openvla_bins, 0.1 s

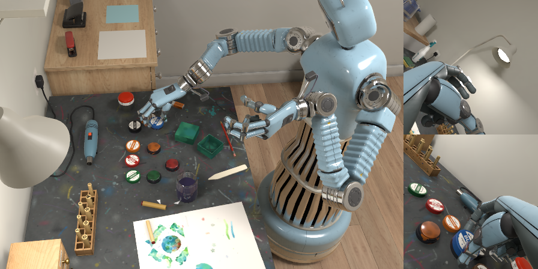R -165 -52 1583, -9 71 70, -93 19 -32, 45, tips 16 60 127, 26 121 128, 6 121 127, -9 62 59, -22 62 52. L 95 -62 1135, -88 -37 29, 47 -64 61, 85, tips 16 -36 127, 26 -138 127, 6 -137 127, -9 -63 72, -21 -61 63. Camera 1216, 4 -67 -74

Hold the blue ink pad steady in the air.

133 124 123 123 135 139 70 128 128 128 128 128 128 128 128 128 128 128 128 128 128 128 123 129 145 125 128 133 196 128 128 128 128 128 128 128 128 128 128 128 128 128 128 128
